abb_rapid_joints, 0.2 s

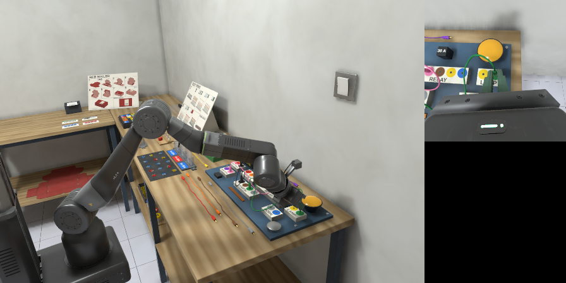R joints 31 50 54 29 45 -48, 713 -368 868, 64 2 -77, 4 -100 0, 9. Torso joints 314. Base. Camera 52 -1012 1483, 44 81 -38, 87 -49 -6
MoveAbsJ [30.9,50.2,53.8,29.1,44.9,-48.2], vmax, fine, tool0;
g_MoveTo 9.2;
Set_torso [314.3];
Set_base [0.0,0.0,0.0];

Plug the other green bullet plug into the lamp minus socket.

MoveAbsJ [30.8,50.5,54.1,29.3,44.3,-48.4], vmax, fine, tool0;
g_MoveTo 0.0;
Set_base [0.0,0.1,0.0];
